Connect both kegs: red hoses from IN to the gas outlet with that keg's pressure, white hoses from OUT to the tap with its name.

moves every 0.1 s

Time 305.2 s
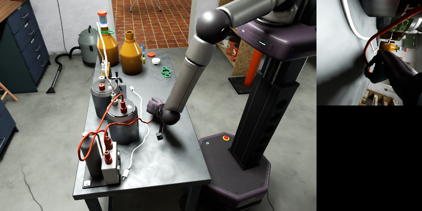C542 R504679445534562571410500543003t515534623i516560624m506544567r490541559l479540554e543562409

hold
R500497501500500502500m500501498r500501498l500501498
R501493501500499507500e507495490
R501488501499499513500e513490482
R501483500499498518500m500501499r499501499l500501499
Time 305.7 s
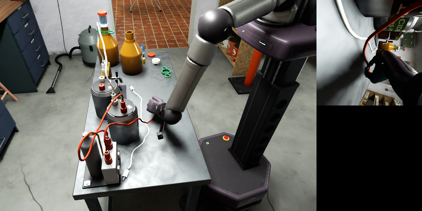C542 R504677445529564571410494542004t515534623i516560624m506545564r490542557l478541551e545561406

R500479500498497521500
R499476500498497523500
R497475501498496523500
R495474500497496523500
R494473500497495523500e530495474
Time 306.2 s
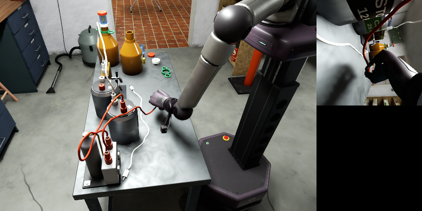C542 R502668445504572570414467539004t515534623i516560624m507545563r490543556l478542551e554555396

R493471500496495523500e529498476
R490470500496493523500
R488468500495493523500
R485467500495492522500
R482466500494492522500
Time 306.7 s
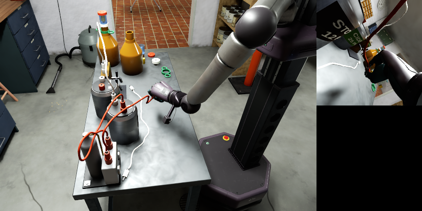C542 R496656444473572564426443534004t515534623i516560624m507545563r490543556l478542551e567554387

R479465500494490521500
R476464500493489520500e523507488
R472462499492488519500e523510489
R468461499490488518500
R463461499488487516500
